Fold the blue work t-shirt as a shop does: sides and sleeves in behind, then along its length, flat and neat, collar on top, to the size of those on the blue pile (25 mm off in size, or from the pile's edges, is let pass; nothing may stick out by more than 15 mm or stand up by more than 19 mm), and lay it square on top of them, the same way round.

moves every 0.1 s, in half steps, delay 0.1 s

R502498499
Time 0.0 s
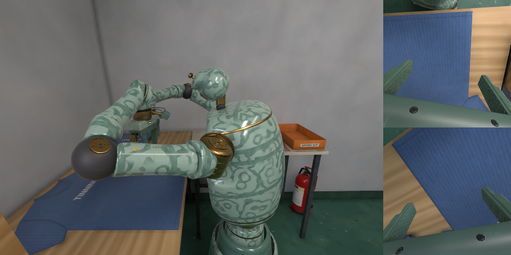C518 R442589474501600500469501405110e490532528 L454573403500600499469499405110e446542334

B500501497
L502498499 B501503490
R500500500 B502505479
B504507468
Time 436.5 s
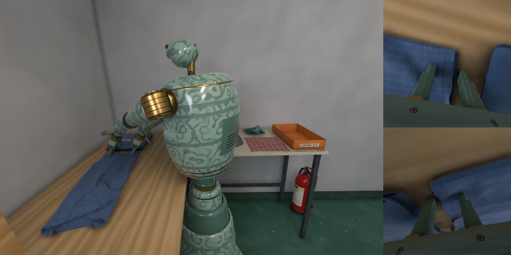C518 R389638534451587500497499400037e476565565 L351637536455589502503500600038e414561480

R504530504506500495500
hold
hold
R506536504504500496496 L498506501500500500494
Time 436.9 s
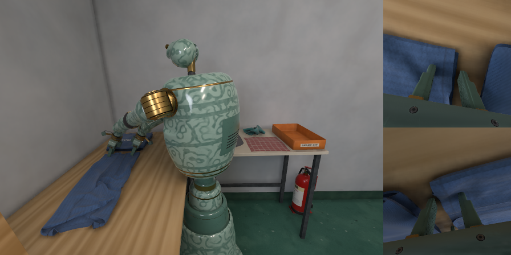C518 R389638534451587501497499400037e476565564 L352637536455589502503500600038e415561480

R506542504
L498506501
R506542508507500492500
hold
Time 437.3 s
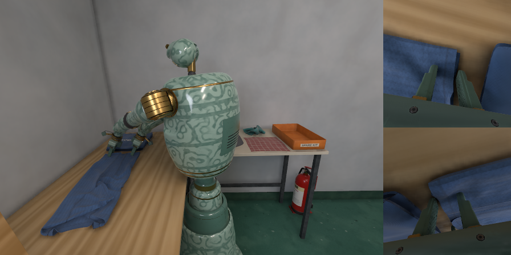C518 R389638533450587500497499400033e476565564 L352637536454589502503500600032e415561480

R506542508507502492497
R506542508505502493496
hold
R507542510506500495503
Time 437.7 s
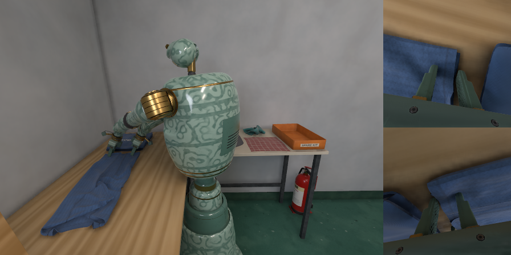C518 R389638533451587500497499400029e476565564 L352637536454589502503500600032e415561480

hold
hold
R506542508
R506538508507500492505 L497502504499500498505e493500495
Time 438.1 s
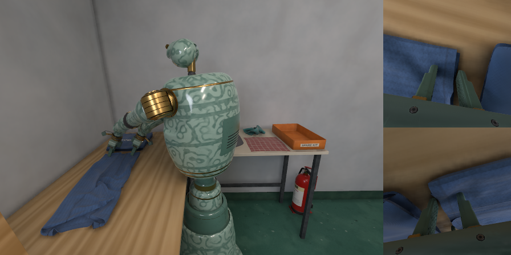C518 R389638533450587501497499400032e476566564 L352637536454589501503500600032e415561480

R506528508e491500491 L500492504e465492475
R506516504 L503480501e443482457
R505502502 L505472497
R505494502 L508470498
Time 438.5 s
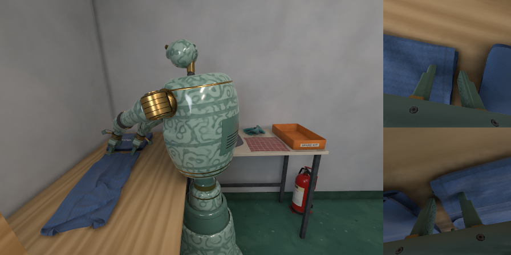C518 R389638534452588501497500400037e476564565 L352634536455589501503501600037e409560476

R504494503 L506480499
R503496501
hold
hold
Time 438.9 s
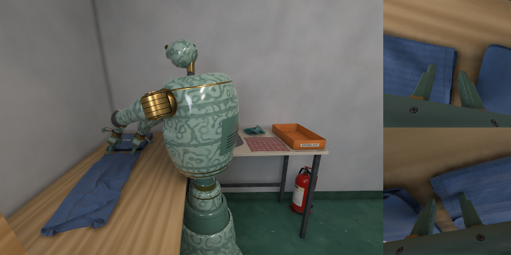C518 R390637534453588503497502400037e475563565 L353631536455589501503501600037e404557472

hold
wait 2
L501502502
hold
hold
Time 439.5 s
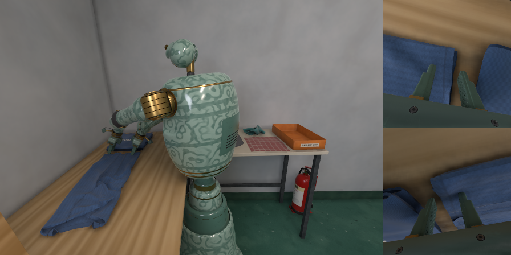C518 R390637534454588503497502400037e475563565 L353631536455589501503501600037e405557472

hold
R499482498497500504500
R500468500496500504500
R502472499
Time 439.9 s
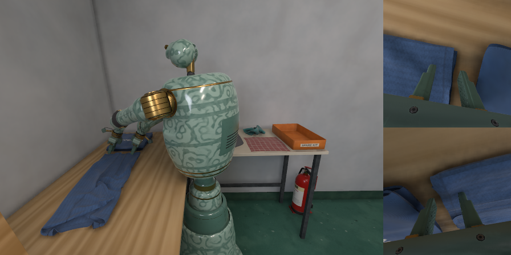C518 R389634534452588502497501400037e475563566 L353631536455589501503501600037e405557472

hold
hold
hold
R500500500 L501498497
R497500495 L498498492501498502500 B500500497
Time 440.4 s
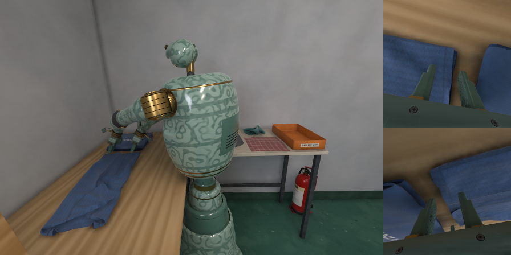C518 R389632534452588501497500400037e476561567 L353631536455589501503501600037e405557472

R493500486500496500500 L494498483501496502500 B500500493
R489500478500494500500 L489500474500494500500 B500500488
R487500473500494500500 L485500465500494500500 B500500485
R482500469500494500500 L484500459500492500500 B500500482
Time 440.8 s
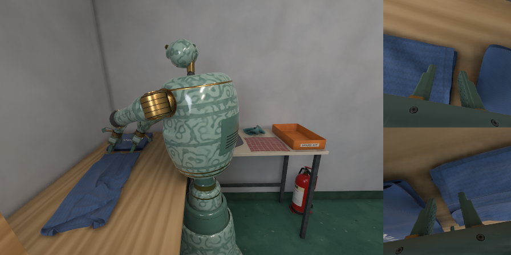C518 R389632534452588501497500400037e477562566 L353631536454589501503500600037e402557471

R480498465500492500500 L481498453500492500500 B500500480
R480498465500492500500 L481498453500492500500 B500500479
R484498468500492500500 L483498457500492500500 B500500480
R486500471501492502500 L487500464499494498500 B500500483
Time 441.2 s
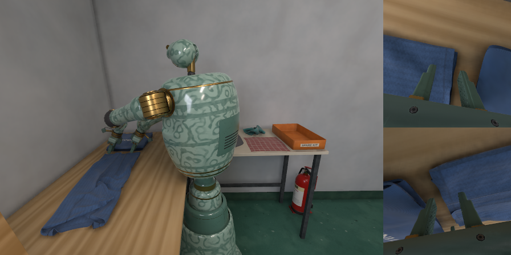C518 R389632534452588501497500400037e478562562 L352631536454589501503500600037e396555469

R489500478 L489500472500494500500 B500500487
R492500484500496500500 L492498479 B500500491
hold
hold
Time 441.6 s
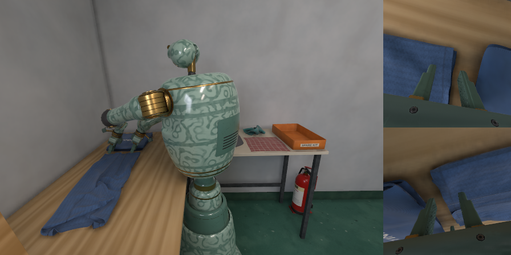C518 R389632534452588502497500400037e480563560 L353631536454589501503500600037e393555469

hold
L502500499
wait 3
R500512500501500493500 L496514502499500489500
R501522497500500487500 L493528504500500482500
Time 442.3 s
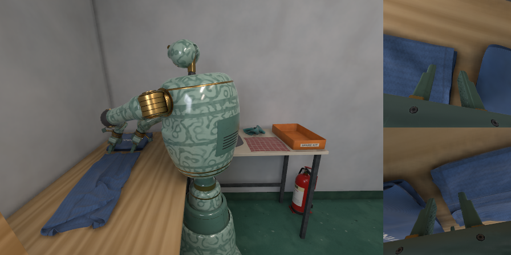C518 R389632534452588501497500400037e480563560 L353631536454589501503500600037e393555469

R501516497499500489500 L495524503502500486500
hold
hold
L502496499500500500500
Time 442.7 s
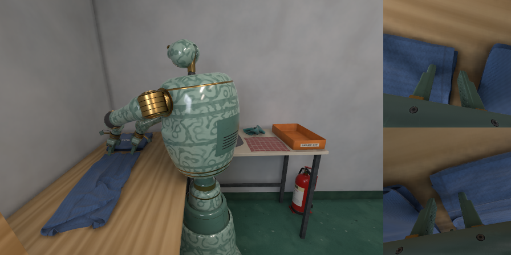C518 R389635534458591501497500400037e478563556 L352636536462593501503500600037e396557472

R500500500 L499498498
hold
hold
hold
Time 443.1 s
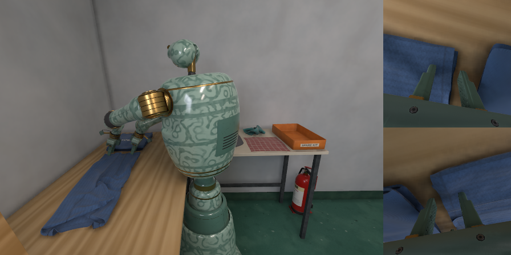C518 R389635534458591501497500400037e478563556 L352635536462593501503500600037e395557471

hold
L500498500
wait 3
R500508500 L500508500
R500516500 L498516501
R502514499 L498514501
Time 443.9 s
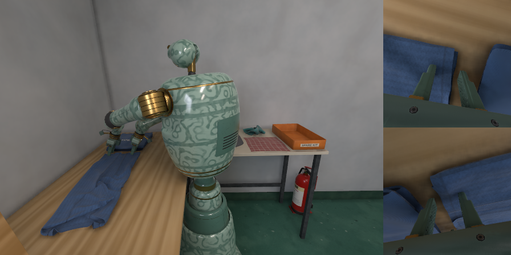C518 R389637534458591501497500400037e478564556 L351636536462593501503500600037e396558472

hold
hold
hold
R500502500500500500495 L499502498500500500495
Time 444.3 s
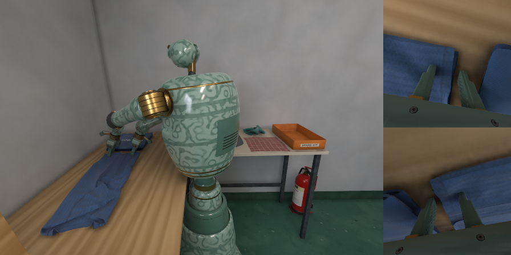C518 R389638534457590501497500400037e478564555 L351637537462593501503500600037e397559473

R499502498
hold
hold
hold
hold
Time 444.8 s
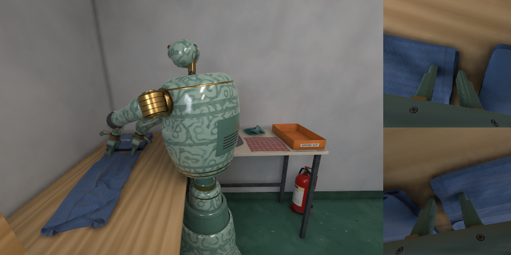C518 R389638534457590501497500400037e478565555 L351637536462593501503500600033e397559473

hold
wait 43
R502502499500500500494 L501502497500500500493
hold
R500502500
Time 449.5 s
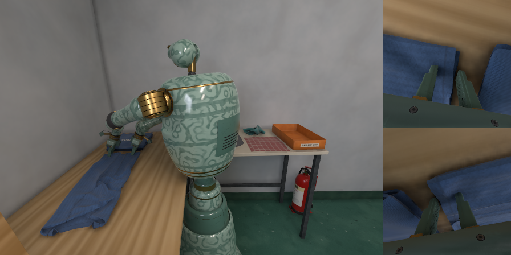C518 R389638533457590501497500400026e478565555 L351637536462593501503500600026e397559473

hold
R502502499501500497495 L499502498500502500496
R501502497
L501502497
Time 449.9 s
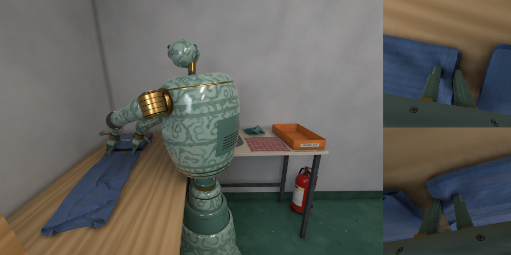C518 R389638533458591501497500400022e478565555 L351637536462593501503500600022e397559473

hold
hold
hold
R500502500500500500495 L499502498500500500495
hold
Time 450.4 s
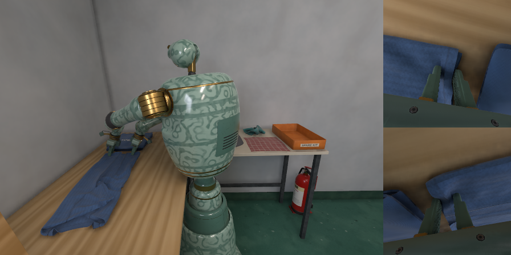C518 R389638533458591501497500400021e477564555 L351637536462593501503500600022e396559472

R502502499 L501502497
hold
R500502500500502500495 L501502497500500500495
hold
